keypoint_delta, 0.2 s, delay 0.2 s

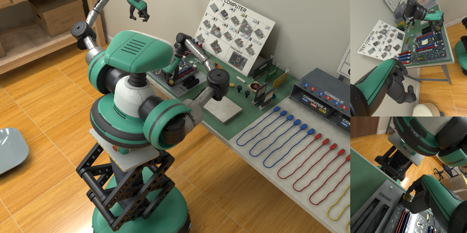R -27 1076 1216, 0 100 1, -71 0 -70, 8, tips 16 30 124, 16 63 125, 7 45 63, -10 43 56, -21 41 51. L -200 941 1562, 0 100 0, -94 0 33, 22, tips 17 -21 106, 17 -72 108, 6 -44 74, -10 -41 66, -21 -39 59. Base. Camera 1964, -1 74 67, 100 1 0

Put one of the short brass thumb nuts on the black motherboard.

R504501503500500479500500520t501515496i502483494m500500501r500500500l500500500 L500500500496500502505500499t500500500m500501500r500500499l499500500 B500500500
